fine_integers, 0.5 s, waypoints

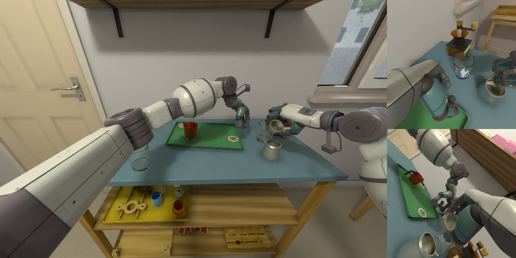R 839 -197 1043, 64 16 -75, 46 71 54, 47, tips 22 24 153, 34 91 154, 9 92 154. L 921 -82 976, -34 -26 -90, -89 41 21, 14, tips 25 -34 133, 26 -83 135, 9 -54 92. Camera 254 23 1303, 85 22 -47, 25 -97 0
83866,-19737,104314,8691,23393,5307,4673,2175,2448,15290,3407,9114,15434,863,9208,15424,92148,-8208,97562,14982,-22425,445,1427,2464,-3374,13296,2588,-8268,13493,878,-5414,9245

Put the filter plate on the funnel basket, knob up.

83798,-20414,104607,13074,25397,2701,3187,2244,3770,15081,3301,8431,15334,871,8525,15241,93032,-5899,95444,18405,-23705,-1132,1444,2467,-3367,13288,2591,-8262,13498,878,-5439,9232
